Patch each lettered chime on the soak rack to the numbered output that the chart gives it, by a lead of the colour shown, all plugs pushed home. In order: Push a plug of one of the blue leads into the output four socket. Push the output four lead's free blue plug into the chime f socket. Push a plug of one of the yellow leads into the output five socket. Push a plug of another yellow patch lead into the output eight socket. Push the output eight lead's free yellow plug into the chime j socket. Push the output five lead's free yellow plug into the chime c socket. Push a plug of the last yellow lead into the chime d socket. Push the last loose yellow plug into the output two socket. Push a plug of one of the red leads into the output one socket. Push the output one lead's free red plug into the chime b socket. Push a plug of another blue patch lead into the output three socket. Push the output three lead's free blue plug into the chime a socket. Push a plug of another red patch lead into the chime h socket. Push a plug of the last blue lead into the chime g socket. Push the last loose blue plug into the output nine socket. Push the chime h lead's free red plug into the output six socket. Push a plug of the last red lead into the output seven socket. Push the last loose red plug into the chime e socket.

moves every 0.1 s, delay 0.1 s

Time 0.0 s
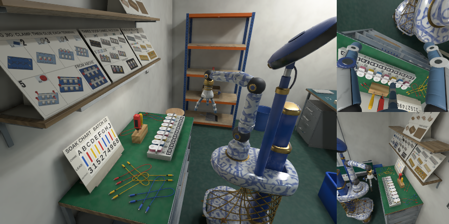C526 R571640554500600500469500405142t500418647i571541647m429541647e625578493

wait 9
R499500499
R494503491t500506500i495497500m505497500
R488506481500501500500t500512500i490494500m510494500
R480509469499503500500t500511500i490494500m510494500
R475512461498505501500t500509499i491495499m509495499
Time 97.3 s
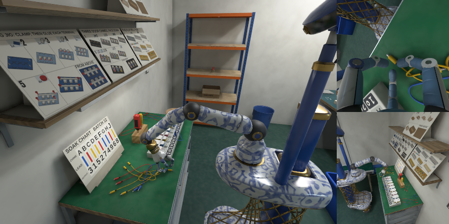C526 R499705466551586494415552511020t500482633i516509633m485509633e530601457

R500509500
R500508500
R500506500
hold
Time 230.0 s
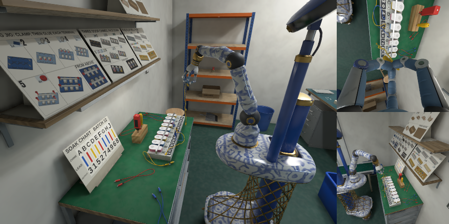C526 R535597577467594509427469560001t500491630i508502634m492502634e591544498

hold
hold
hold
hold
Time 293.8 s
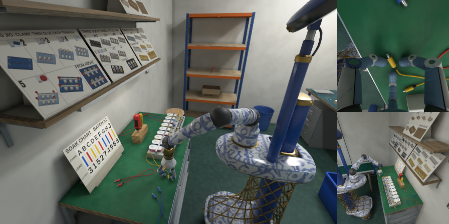C526 R499707453500600500442500582030t500477633i520512633m481511632e560593431

R500475499e509487498
R500487500
R500497500
hold
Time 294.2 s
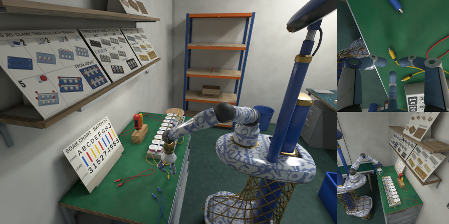C526 R499699453500600500442500582030t500477633i520512633m481511632e562589430

hold
B503503500
B511511500
B520520500
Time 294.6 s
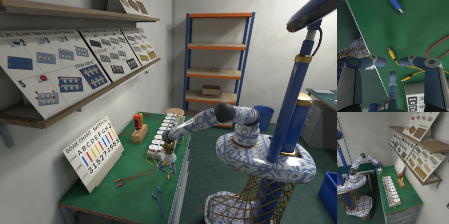C526 R499699453500600500442500582030t500477633i520512633m481511632e560589429

B524524500
B520520500
B511510500
hold
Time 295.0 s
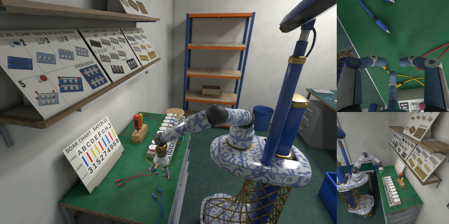C526 R488699446500600500442500582030t500477633i520512633m481511632e551589424

hold
hold
hold
hold
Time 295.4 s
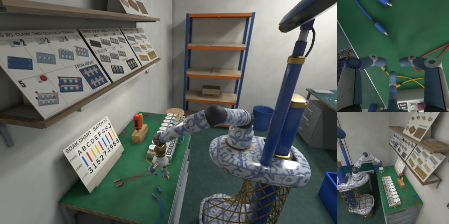C526 R487699446500600500442500582030t500477633i520512633m481511632e551589424

hold
hold
R500496511501492496500
R499491521501483493500
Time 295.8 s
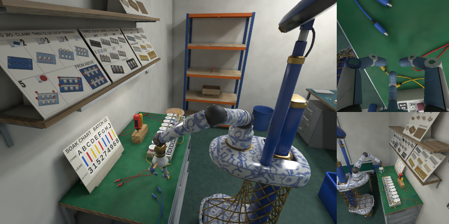C526 R488699447500600500441500581030t500477633i520512633m481511632e550589424

R498490526501476489500
R498490524500472487500
R499491524499470486500
R499491524498470485500e482511520
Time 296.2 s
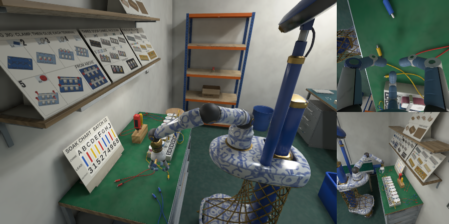C526 R487695457515599504417511555030t500477633i520512633m481511632e543590433

R499491524496471485500e482514520
R498491523495471485500
R498491523494472484500
R499492523493473484500
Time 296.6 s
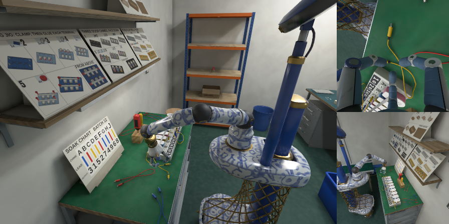C526 R487690468536593510407535511030t500477633i520512633m481511632e535596442

R499493524492475485500
R499495523492478486500
R499502518494486491500
R500509512497494496500
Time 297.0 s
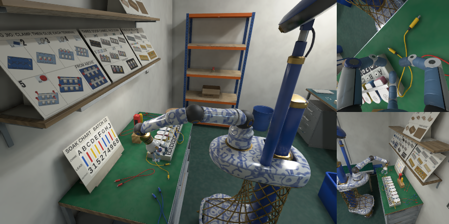C526 R487688477549586513416551479030t500477633i520512633m481511632e530602452

R501509506
R500505503
hold
hold
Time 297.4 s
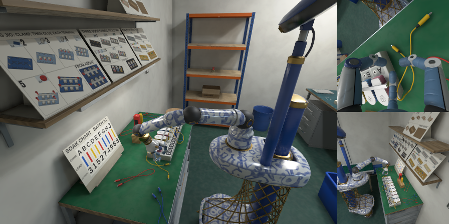C526 R487691479550586513417551478030t500477633i520512633m481511632e529604453

hold
R507510499500501500500t500505500i496498500m504498500
R514521498500502500500t500503499i497498499m503499499
R517527498500502500500t500503500i498499500m501500500
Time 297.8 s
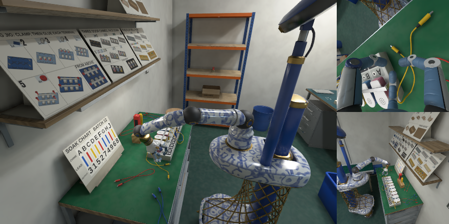C526 R490695479550586512417551479024t500480632i518510633m483510632e529604452

R515526498500502500500i499499500m501500500e501508491
R510523499t500503499i496498498m504498498
R505518499t500499500i499500500m500500501
R502514500t500502499i496498498m503498499
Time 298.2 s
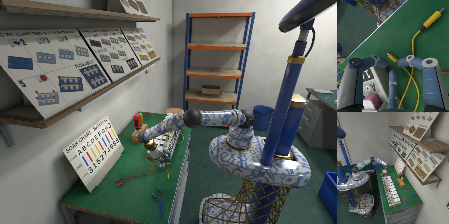C526 R495705478550586512417552480020t500482632i515509631m485509631e529608450

R500511500t500500501i500500501m500500501
R500510500t500502499i498499499m502499499
R500509500t500500501i501500501m499500501
hold
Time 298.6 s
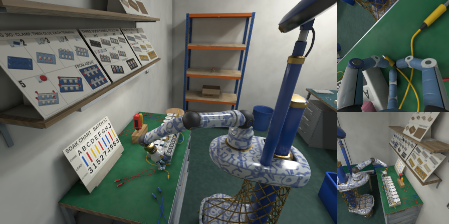C526 R494709478550586511416551480018t500482632i515507631m485507631e528611450

R501505501i501502502
Rm499503502
R502504501501501499500i501504503
Rm498504503
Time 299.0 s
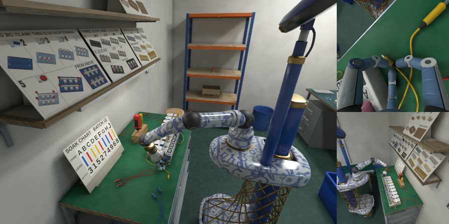C526 R494709478549586511416551481018t500482633i515507632m486507631e528610450

Rm498504503
Rt500503500i498502502m501502502
R503503500t500506500i496500501m503500501
R503502499m504499501
R503504499t500500499i495499500
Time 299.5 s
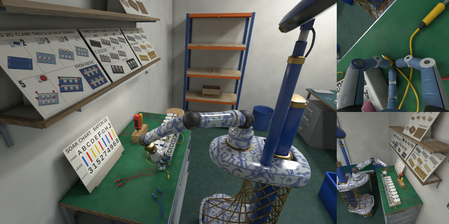C526 R494708478550586511416551481013t500486633i513507633m487507633e529610450

R502505500t500499500i495498500m505498500
Ri495498500m504498500
Ri495499500m505499500
R502501500i495499500m505499500
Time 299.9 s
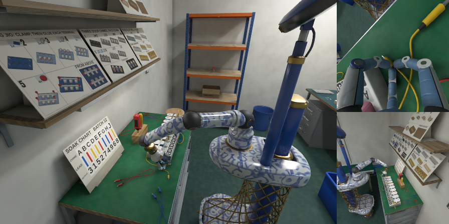C526 R494709477550586512416551481008t500485632i510504633m491504633e529610450

R502498501i498501499m501501499
R502493501t500503499i495498497m505498497
R501487500t500505498i493497495m507497495
R501481500
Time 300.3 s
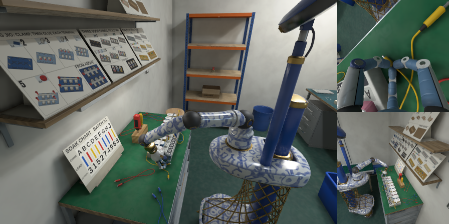C526 R495706478550586512416552481005t500487632i509503633m491504633e529608449

R500477500t500503498i492497495m508497495
R500476500t500503498i491496494m509496494
R500477500t500503498i490496493
R500485500t500503499m510496493
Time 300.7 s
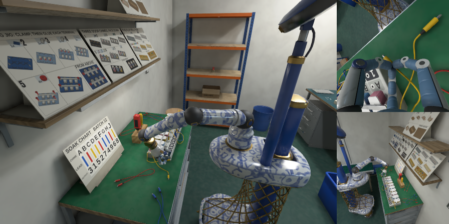C526 R495697478550586512416551481003t500489630i509503633m491503633e531601449

Rt500503499i489496492m511496492
Rt500503499i489496492
hold
R501498500t500500501i491498495m509498495
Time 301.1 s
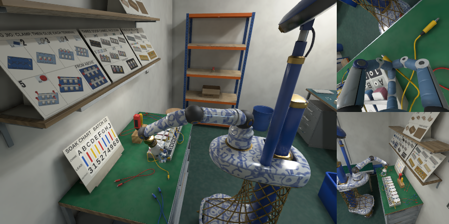C526 R495695478550586512416552481002t500491629i508502633m491502633e531601449

R501490502
R501479505499499502500e505485497
R502468512497499506500t500501500
R504460518494499510500
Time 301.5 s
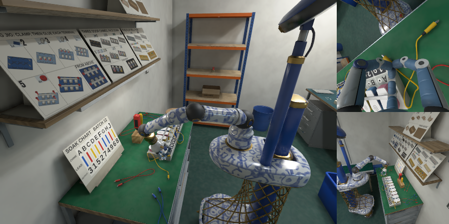C526 R495688480547588510415548480002t500491630i508502634m491502633e533594448

R506458524492498515500
R506462527491497519500
R507466530491497521500t500502499i490497493m510497493
R508470534491497521500i489497493m511497493e530453527
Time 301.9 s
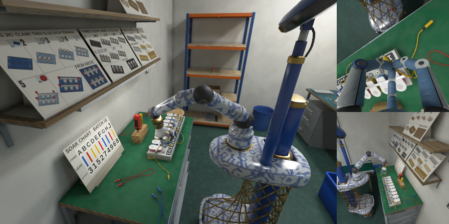C526 R497672490523597500407522472002t500491630i508502634m491502634e545570456

R508476539491496521500t500503499i488496492m512496492e529461533
R508481541491496521500e527468538
R509486543491497521500e525474542
R509490545492497522500i487496491e521480544
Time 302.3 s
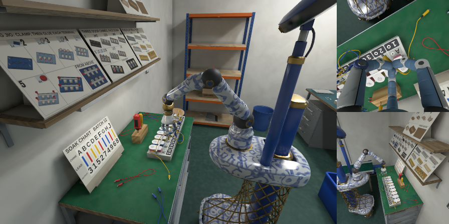C526 R500664507492599487407488466001t500491630i508502634m491502634e556556471

R509495545492497522500t500503498e517487545
R509499545492497522500e513494547
R509503546493497523500m513496491e508502548
R509506546493497523500e503509549
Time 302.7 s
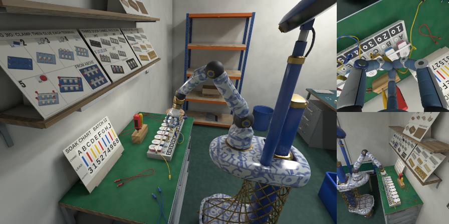C526 R503663525463590475417456465001t500491630i508502634m491502634e561553490

R509511544493497523500e498518553
R508515543493497523500e496526556
R507522541493498523500e495534559
R507528537494498522500e495542559
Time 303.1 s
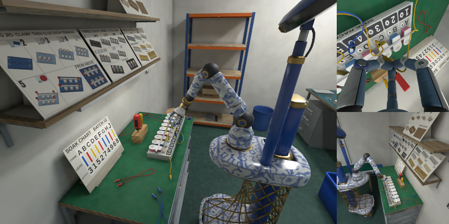C526 R506670545436568465439427469001t500491630i508502634m492502634e560563513

R506535530496499517500
R504538522497500511500
R501533512
R500524505499500502500
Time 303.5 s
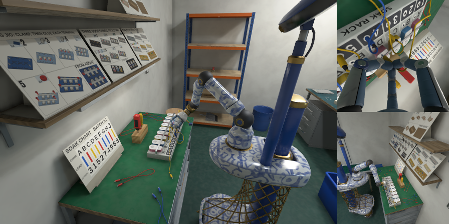C526 R507682553428558462450419471001t500491630i508502634m492502634e558579530

R500514500
R501507500
R500502500
hold
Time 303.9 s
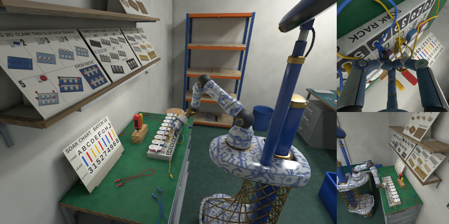C526 R507686553428558462450418471001t500491630i508502634m492502634e558582531

hold
hold
hold
R497504500499497501500
R494507500498495502500
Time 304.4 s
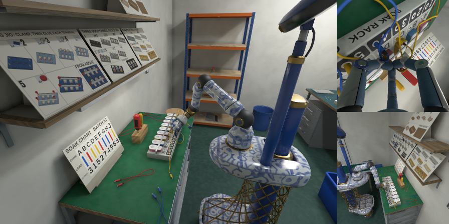C526 R507686553428557461451418471001t500491630i508502634m492502634e557583532

R494508500498496502500
R495506499
R496505499
R496504500
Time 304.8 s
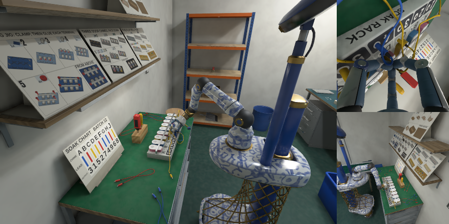C526 R504689553428555457454417470001t500491630i508502634m492502634e557587534

R496503501
R496503500
R497503500
R497503500t500503499
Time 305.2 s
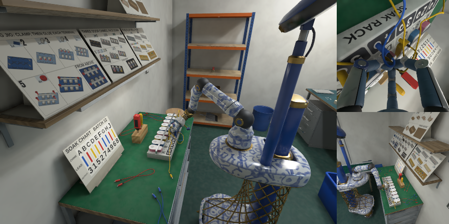C526 R503690553428555457454417470001t500492629i508502634m491502634e556589534

R499503500501500498500
R501502500502500497500
R502502500503500495500
R502502500504500493500
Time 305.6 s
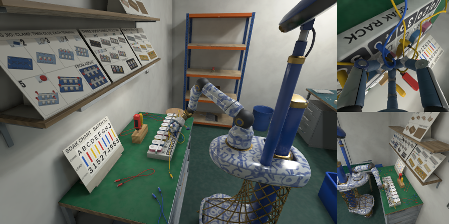C526 R503691553431559458450419468001t500492630i508503634m492503634e555587532

R502502500505500492500i487494491m513495491
R501502500505500493500
R502502501503500494500
R501502501502500495500t500503498
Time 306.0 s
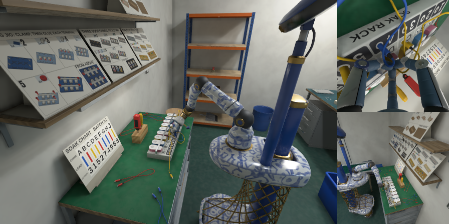C526 R504691553437567462443426464001t500492630i508503634m492503634e553584528

hold
hold
hold
R502503501
R502504501
